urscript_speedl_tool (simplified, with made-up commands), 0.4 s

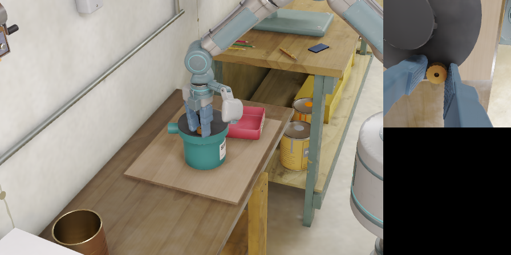R -15 848 1254, 1 100 0, 74 -1 -67, 30. Base. Camera 1017, -4 55 83, 100 6 0

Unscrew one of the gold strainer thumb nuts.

speedl(in_tool([-0.029, -0.015, -0.001, 0.01, 0.00, 2.22]), a=5)
rq_move(171)
set_base([0.000, 0.000, 0.000])
